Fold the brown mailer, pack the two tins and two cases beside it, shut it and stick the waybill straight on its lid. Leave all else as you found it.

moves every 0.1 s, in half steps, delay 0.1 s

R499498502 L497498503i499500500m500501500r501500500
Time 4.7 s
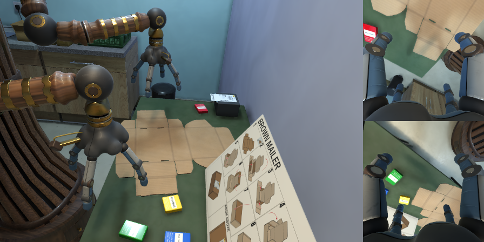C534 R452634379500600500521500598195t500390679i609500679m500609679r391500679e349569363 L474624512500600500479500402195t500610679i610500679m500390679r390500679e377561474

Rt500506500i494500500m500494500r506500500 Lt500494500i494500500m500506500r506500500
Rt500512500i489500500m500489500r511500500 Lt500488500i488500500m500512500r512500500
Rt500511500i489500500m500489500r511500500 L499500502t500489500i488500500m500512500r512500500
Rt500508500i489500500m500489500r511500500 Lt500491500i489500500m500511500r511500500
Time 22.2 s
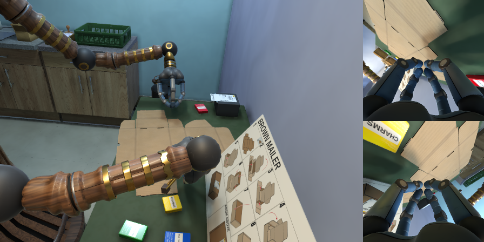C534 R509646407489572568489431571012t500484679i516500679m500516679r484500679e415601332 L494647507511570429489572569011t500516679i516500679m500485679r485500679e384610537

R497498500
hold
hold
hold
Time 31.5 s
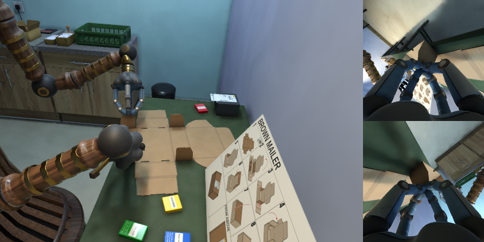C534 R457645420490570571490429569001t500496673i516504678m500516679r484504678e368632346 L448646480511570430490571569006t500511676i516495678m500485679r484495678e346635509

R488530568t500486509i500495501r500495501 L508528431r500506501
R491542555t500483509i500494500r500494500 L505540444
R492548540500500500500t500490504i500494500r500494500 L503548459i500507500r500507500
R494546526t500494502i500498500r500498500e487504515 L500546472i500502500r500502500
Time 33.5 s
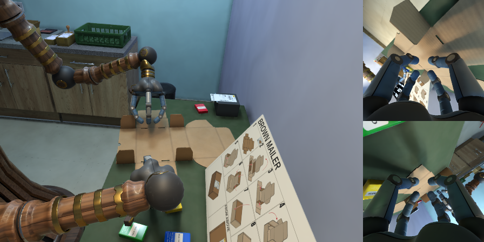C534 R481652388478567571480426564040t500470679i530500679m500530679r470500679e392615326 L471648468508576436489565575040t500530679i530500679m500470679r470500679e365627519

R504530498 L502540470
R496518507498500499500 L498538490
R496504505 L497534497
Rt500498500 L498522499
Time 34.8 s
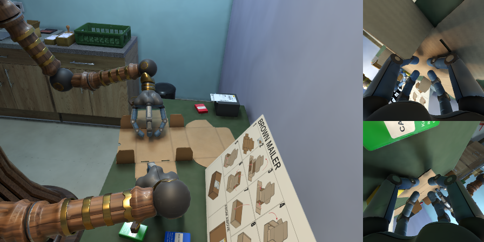C534 R483657389477568570479427565039t500471678i530500679m500530679r470500679e396613327 L472658462509577437489564576036t500526677i530500679m500470679r470500679e365628515

R498472512 L497506497t500512505
R497464513 Lt500512505
R496460517t500503499 Lt500513505
R495462522t500505499
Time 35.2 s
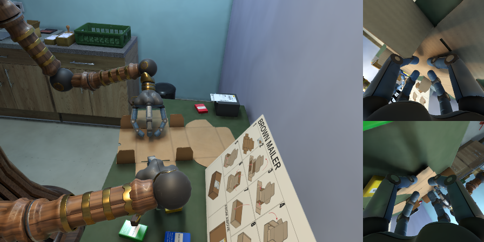C534 R483651390477569569479427565046t500464681i530500679m500530679r470500679e396612326 L472658462509577437489564576037t500527678i530500679m500470679r470500679e365628515

R494462529t500507498 Lt500514505
R493462536t500508498 Lt500514505
R491460542t500507498 Lt500515505
R490464552
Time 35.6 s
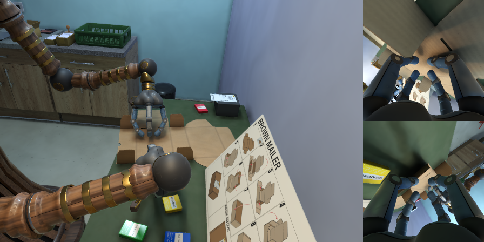C534 R483643395478569569479427566040t500470679i530500679m500530679r470500679e397612326 L472657462509577437489564576038t500527678i530500679m500470679r470500679e365628515

R492470550t500500499 Lt500516506
R495476525t500498500
R499482492e506490490 Lt500517506
R505504457e501490480
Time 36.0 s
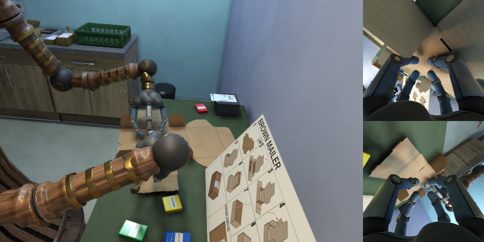C534 R481637403477568569479427565039t500471678i530500679m500530679r470500679e399612329 L472657462509577436489564576038t500527678i530500679m500470679r470500679e365628515

R507528433e495492481 Lt500518506
R507544435e494496485
R507552448 Lt500518506
R503556469 Lt500518506
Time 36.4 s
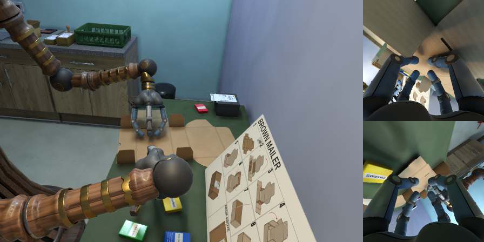C534 R483646388477567570479426564040t500471679i530500679m500530679r470500679e397611324 L472657462509577437489564576038t500528678i530500679m500470679r470500679e365628515

R500556487
R499548502
R496534507
R496516507
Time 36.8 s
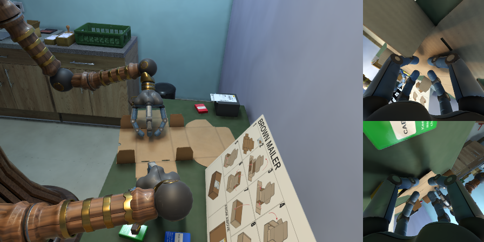C534 R484656387477567570479426564040t500471679i530500679m500530679r470500679e396612325 L472657461509577437489564576038t500528678i530500679m500470679r470500679e365628515

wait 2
Lt500519507
hold
R499498504
R498498512 Lt500518506
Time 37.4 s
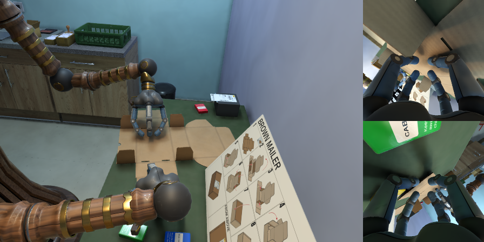C534 R483657387477568570479426564039t500471679i530500679m500530679r470500679e396613326 L472657461509577437489564576039t500529678i530500679m500470679r470500679e365628515

R500498516
R500498516
R499492517
R496480523
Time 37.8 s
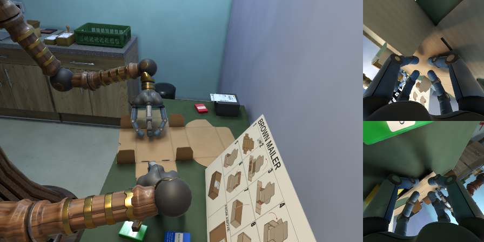C534 R484657390477568570479427565040t500470679i530500679m500530679r470500679e396613327 L472657461509577437489564576039t500529678i530500679m500470679r470500679e365628515

R494470529498500499500
R495460535494504498500e503498500
R495456540487506497500e504496498
R494454545477508494500e510494501
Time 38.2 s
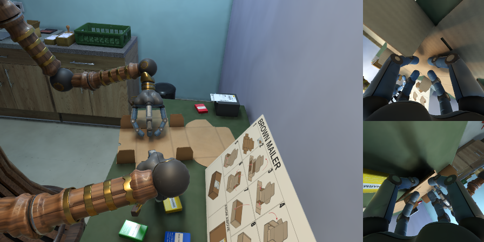C534 R483650396479571568479429568040t500470679i530500679m500530679r470500679e396613328 L472657461509577437489564576039t500529678i530500679m500470679r470500679e365628515

R495454550468510492500
R495454553466510490500 Lt500517505
R495456556467510493500
R494458560467510493500t500502500
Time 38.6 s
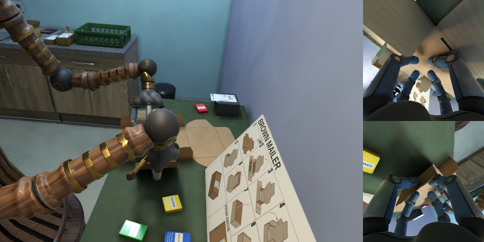C534 R482640408490587547482452586041t500469679i530500679m500530679r470500679e402610329 L472657461509577437489564576039t500528678i530500679m500470679r470500679e365628515

R495464566467510493500e565456513
R495470571465506495500e584430505
R495478574465504495500t500502499e598410511 Lt500517506
R493484577465502495500e602402528
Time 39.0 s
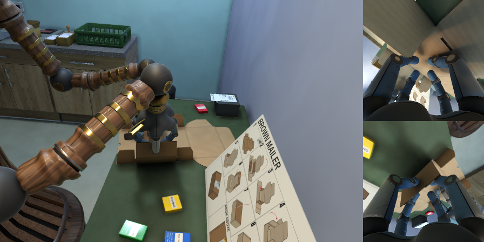C534 R482634420496596526485474595040t500470680i530500679m500530679r470500679e414601330 L472657461509577437489564576039t500529678i530500679m500470679r470500679e365628515

R491490579465500495500e602398549
R492500582465500495500e597398571
R493504565473500495500e570422569
R497500531e532464537
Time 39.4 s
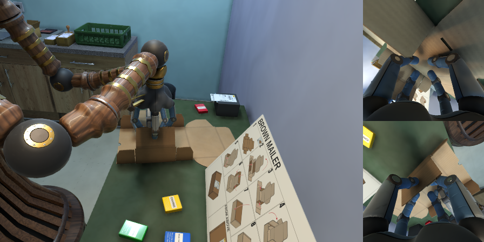C534 R480633437501600497485503599041t500469679i530500679m500530679r470501679e439576344 L472657461509577436489564576038t500528677i530500679m500470679r470500679e365628515

R499476494t500503498e512470495
R504438467e517438464 Lt500518507
R505432465e518430463
R498464483e510462482
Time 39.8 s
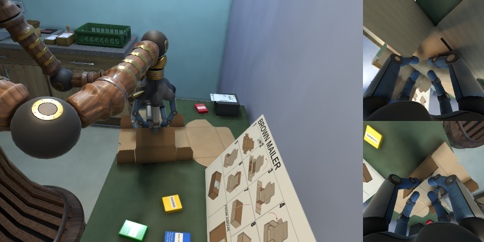C534 R481624433501600497485504599038t500472678i530500679m500530679r470500679e442564339 L472657461509577436489564576039t500529678i530500679m500470679r470500679e365628515

Rt500499501
Lt500517506
hold
hold
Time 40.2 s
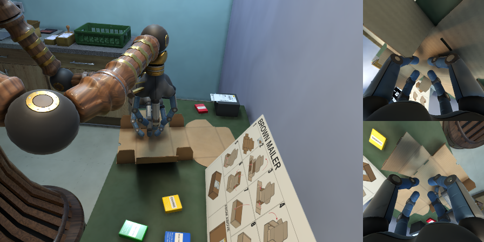C534 R481623433501600497485503599039t500471679i530500679m500530679r470500679e442563339 L472657462509577436489564576038t500528678i530500679m500470679r470500679e365628515

R495502506514500502500
R491506514530500504500 L497504497
R490506512536500507500 L497480497
R491506514537502505500 L496454505
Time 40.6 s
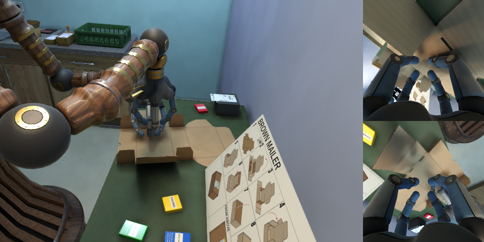C534 R479624436497599514485485598039t500471679i530500679m500530679r470500679e437571333 L472655461509577436489564576045t500535681i530500679m500470679r470500679e365628515

R490508515536500504500 L498442537497500500500t500510503
R489512517536500504500e453556472 L497444573494500498500t500493498
R487540518530500504500e450562482 L494464594491500498500t500487496
R488572521526500503500e449570496 L492486603492500501500t500488496
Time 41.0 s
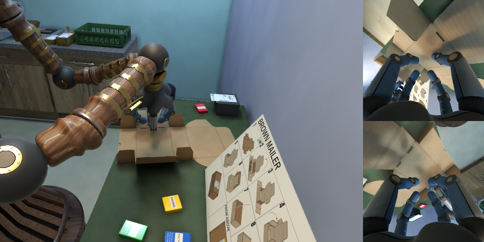C534 R478627439495593537486463592039t500471679i530500679m500530679r470500679e429580327 L472645472510575435489566574050t500540683i530500679m500470679r470500679e366627519

R489590522522500502500 L491500607492500501500t500493497
R491588521520502501500 L491502607493500499500
R490578515517502501500 L491502604493500499500e498486543
R491564511513500500500 L489502603493500499500
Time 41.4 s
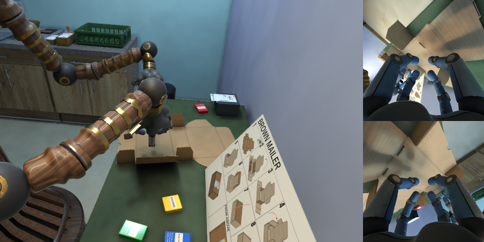C534 R476645445492585551488448585039t500471679i530500679m500530679r470500679e418595327 L470645495511570430489571570041t500530679i530500679m500470679r470500679e364626525

R495550506 L489512603493500499500
R496540505502500501500 L490522596496502499500
R499534502 L491536573
R497530500e498506506 L494546547500500500500
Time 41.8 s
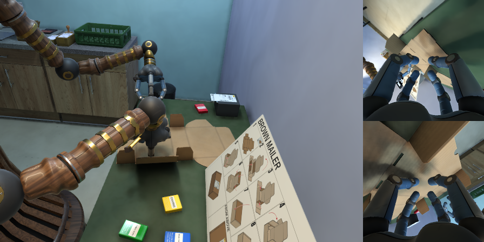C534 R475657446491583555488444582039t500471679i530500679m500530679r470500679e411603330 L468650518511567426491575566040t500530679i530500679m500470679r470500679e364622535

R498516499 L496544517
Rt500496502 L498534499
R497504500t500493503 L499518494
Rt500492504
